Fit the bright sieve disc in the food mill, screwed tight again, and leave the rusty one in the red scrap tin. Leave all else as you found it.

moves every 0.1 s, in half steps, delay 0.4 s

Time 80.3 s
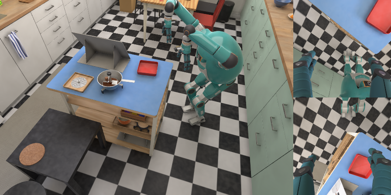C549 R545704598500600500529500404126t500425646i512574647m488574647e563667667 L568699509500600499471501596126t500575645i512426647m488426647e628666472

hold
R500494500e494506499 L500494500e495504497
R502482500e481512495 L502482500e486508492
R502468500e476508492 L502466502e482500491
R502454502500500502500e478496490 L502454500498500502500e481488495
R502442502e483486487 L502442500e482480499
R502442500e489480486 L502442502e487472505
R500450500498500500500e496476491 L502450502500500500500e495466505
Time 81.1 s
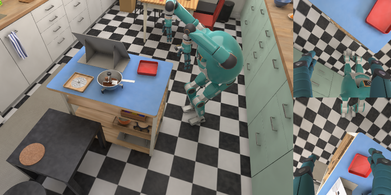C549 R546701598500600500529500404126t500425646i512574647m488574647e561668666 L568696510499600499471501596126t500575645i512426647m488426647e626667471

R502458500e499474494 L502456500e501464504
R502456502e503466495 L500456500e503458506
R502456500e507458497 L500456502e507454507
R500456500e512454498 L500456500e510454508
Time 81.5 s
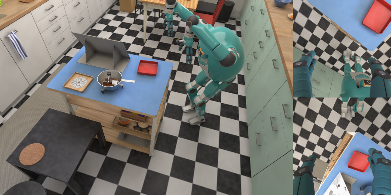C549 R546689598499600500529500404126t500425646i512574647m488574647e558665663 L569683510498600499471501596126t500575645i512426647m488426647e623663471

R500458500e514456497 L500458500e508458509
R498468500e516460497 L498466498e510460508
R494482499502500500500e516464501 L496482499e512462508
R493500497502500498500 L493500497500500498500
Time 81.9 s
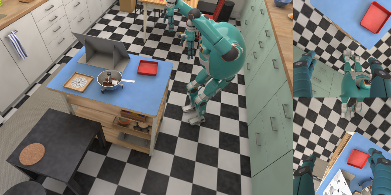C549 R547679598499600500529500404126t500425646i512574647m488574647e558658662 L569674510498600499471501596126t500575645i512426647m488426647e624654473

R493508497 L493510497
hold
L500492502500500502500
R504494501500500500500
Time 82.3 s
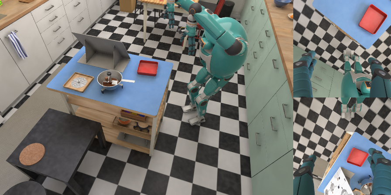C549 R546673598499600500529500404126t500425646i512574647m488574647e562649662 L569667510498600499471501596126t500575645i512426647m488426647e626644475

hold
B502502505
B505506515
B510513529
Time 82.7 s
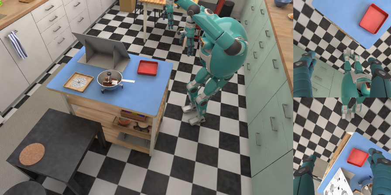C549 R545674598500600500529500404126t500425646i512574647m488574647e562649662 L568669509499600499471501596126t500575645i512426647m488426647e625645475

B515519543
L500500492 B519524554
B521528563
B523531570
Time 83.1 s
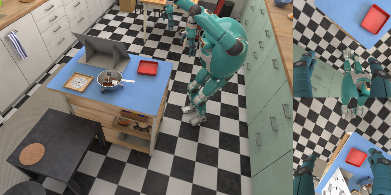C549 R544674593501600500532500405126t500425646i512574647m488574647e560649659 L570669506499600499468501595126t500575645i512426647m488426647e627645473

B525532574
B525533574
B524532573
B522530569
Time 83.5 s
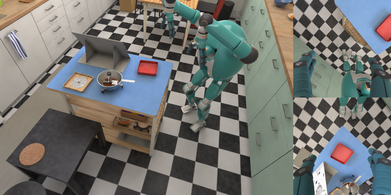C549 R542674559501600501547500412126t500425646i512574647m488574647e547649630 L581669477500600499453501588126t500575645i512426647m488426647e642645457

R503498504 B520527562
B518523552
B514517540
B509511527
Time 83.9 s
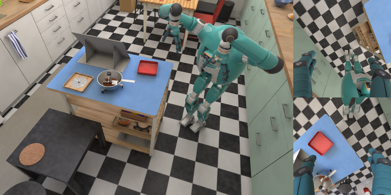C549 R547674516500600501566501425126t500425646i512574647m488574647e536649587 L603669445500600499434501575126t500575645i512426647m488426647e667645439

B505505513
B505502508
B513502514
B525504527
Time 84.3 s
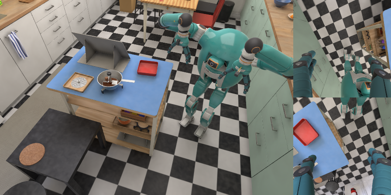C549 R555674489500600501576501435126t500425646i512574647m488574647e535649554 L622669427500600499424500565126t500575645i512426647m488426647e688645429

B538507540
B548510552
B555513560
B560514566
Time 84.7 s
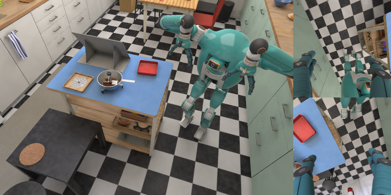C549 R557673483500600500578500438126t500425646i512574647m488574647e534649546 L626668424500600498422501562126t500575645i512426647m488426647e692645427

B563514569
B563514569
B561514567
B556513562
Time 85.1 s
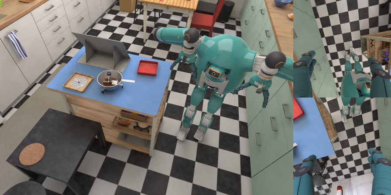C549 R558674447500600501587500451126t500425646i512574647m488574647e526649510 L636669399500600499413501549126t500575645i512426647m488426647e700645416

B549511555
B540509545
B530506533
B519503520
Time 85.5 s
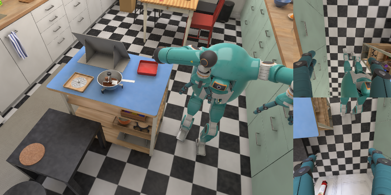C549 R569674403500600501595500470126t500425646i512574647m488574647e525649459 L655669372500600499405501530126t500575645i512426647m488426647e715645402

hold
B503501498
B505502490
B511504484
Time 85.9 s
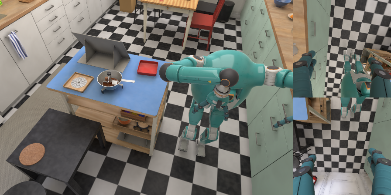C549 R581674378500600501598501482126t500425646i512574647m488574647e531649424 L670669358500600499402500518126t500575645i512426647m488426647e726645395

B517505479
B522506473
B526507467
B529509461
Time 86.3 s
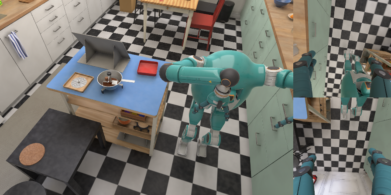C549 R580673379500600500598500481126t500425646i512574647m488574647e531649422 L668668357500600498402501519126t500575645i512426647m488426647e726645392

B533510455
B537511450
B541511445
B544512440
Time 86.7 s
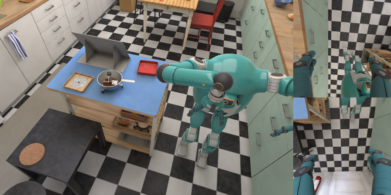C549 R572674373500600501596500473126t500425646i512574647m488574647e528649421 L658668344500600499404501528126t500575645i512426647m488426647e720645376

B547513436
B551513432
B554514429
B556515425
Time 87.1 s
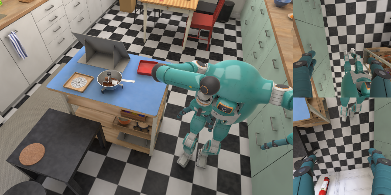C549 R558674368500600501591500458126t500425646i512574647m488574647e521649422 L639668326500600499409501542126t500575645i512426647m488426647e705645349

B557515423
B560515419
B561515418
B562515416
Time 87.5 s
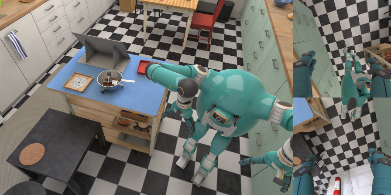C549 R537674364500600501580500440126t500425646i512574647m488574647e513649425 L607668306500600499420501560126t500575645i512426647m488426647e678645316

B564516415
B564516414
B564516414
B564516414
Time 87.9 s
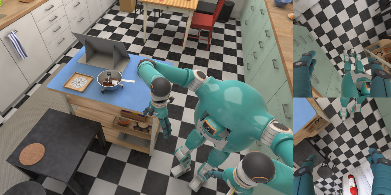C549 R512674365500600501563500423126t500425646i512574647m488574647e504649430 L567668292500600499437501577126t500575645i512426647m488426647e639645285

B564516415
B563515416
B562515417
B560515419
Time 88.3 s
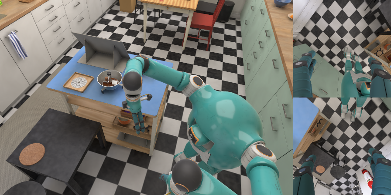C549 R487674373500600501541500409126t500425646i512574647m488574647e496649438 L521668289499600499459501591126t500575645i512426647m488426647e589645264

B558515422
B556515425
B553514428
B551514431
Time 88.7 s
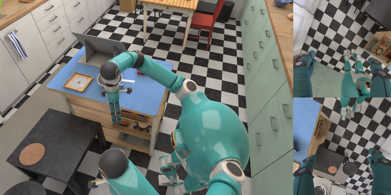C549 R466674387501600501517500401126t500425646i512574647m488574647e490649447 L477669296499600499483501599126t500575645i512426647m488426647e536645255

B548513435
B545512439
B541511444
B537511450
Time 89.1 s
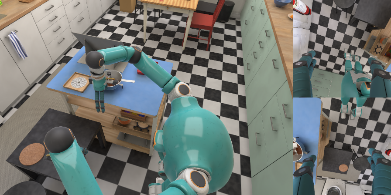C549 R450674403501600500495500400126t500425646i512574647m488574647e487649457 L441669312499600499505501600126t500575645i512426647m488426647e489645259

B534510455
B530509459
B526508465
B521506471
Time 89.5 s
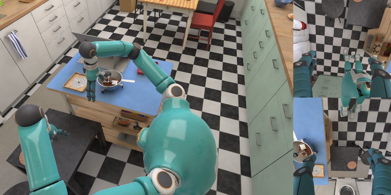C549 R440674419501600500477500403126t500425646i512574647m488574647e487649465 L415669331499600499523501597126t500575645i512426647m488426647e451645271

B517505477
B512504483
B508503489
hold
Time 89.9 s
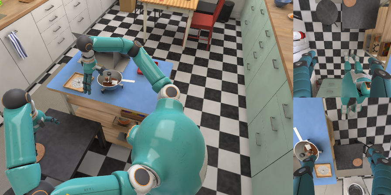C549 R435674429501600500466500406126t500425646i512574647m488574647e487649470 L400669345499600500534501594126t500575645i512426647m488426647e428645282

hold
hold
hold
hold
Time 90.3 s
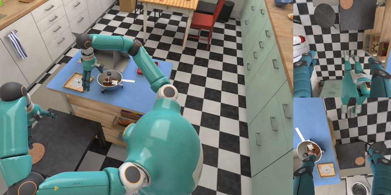C549 R434674434501600500462500408126t500425646i512574647m488574647e487649473 L395669351499600500538501592126t500575645i512426647m488426647e418645288

hold
B502500498
B507501490
B516503477
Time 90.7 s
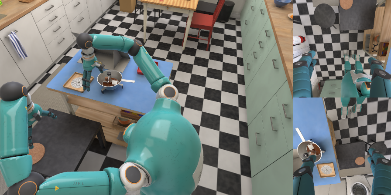C549 R434674433501600500462500408126t500425646i512574647m488574647e487649473 L396668351499600500538501592126t500575645i512426647m488426647e418645288

B526505464
B535506453
B542506444
B547506435
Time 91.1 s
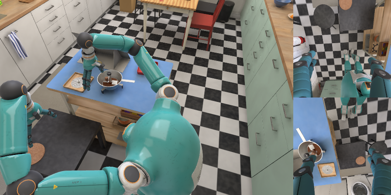C549 R435673435501600500460500408126t500425646i512574647m488574647e487649473 L394668353499600500540501592126t500575645i512426647m488426647e416645289

B552506429
B555507425
B556507423
B556507423
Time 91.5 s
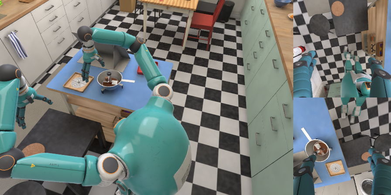C549 R431674452501600500447501415126t500425646i512574647m488574647e490649480 L380669377499600500553501585126t500575645i512426647m488426647e395645307

B554506426
B550506430
B545506438
B539506446
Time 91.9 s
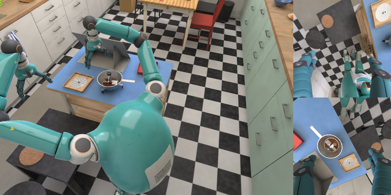C549 R433674477501600500429500430126t500425646i512574647m488574647e496649492 L365669416499600500571501570126t500575645i512426647m488426647e365645344

B531505456
B523504467
B514502481
B505501493
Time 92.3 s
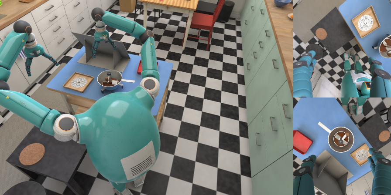C549 R439674499501600500416500445126t500425646i512574647m488574647e504649501 L361669453499600500584501555126t500575645i512426647m488426647e345645384

hold
hold
hold
hold
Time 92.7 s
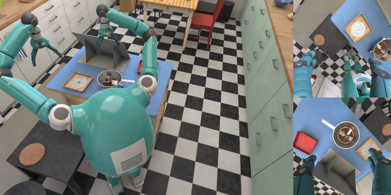C549 R443674508501600499412500453126t500425646i512574647m488574647e509649505 L361669469499600500588501547126t500575645i512426647m488426647e339645405

hold
hold
hold
R507508497500494500500t500505500i500495500m500495500 L511506504500510500500t500495500i500505500m500505500e504494501
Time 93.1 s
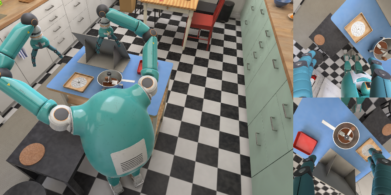C549 R443674507501600500412500452126t500425646i512574647m488574647e509649504 L361668467499600501588501548126t500575645i512426647m488426647e339645404

R517522495500488500500t500512500i500488500m500488500e527502501 L525514512500522500500t500488500i500512500m500512500e507488503
R531538492500478500500t500511500i500489500m500489500e548498497 L546522520500538500500t500488500i500512500m500512500e516478509
R542548486500468500500t500510499i500490499m500490499e564496492 L564526525500554500500t500490500i500511500m500511500e523474516
R550558482500462500500t500507500i500489500m500489500e571498489 L572532527500562500500t500493500i500511500m500511500e522490532
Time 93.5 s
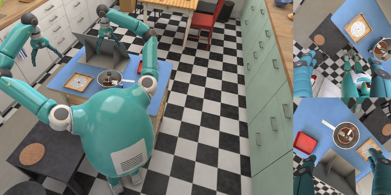C549 R443674507501600500412500452126t500425646i512573647m488573647e509649504 L361669468499600501588501547126t500575645i512426647m488426647e339645405

R552562482500460500500t500506500i500489500m500489500e570508491 L575538531500566498500t500495500i500511500m500511500e520504543
R550562482500460500500t500505500i500488500m500488500e564520494 L575538533500566498500t500495500i500511500m500511500
R550562482500460500500t500506500i500489500m500489500 L575536531500566500500t500494500i500511500m500511500
R552562482500460500500t500507500i500489500m500489500 L577538530500568500500t500492500i500511500m500511500
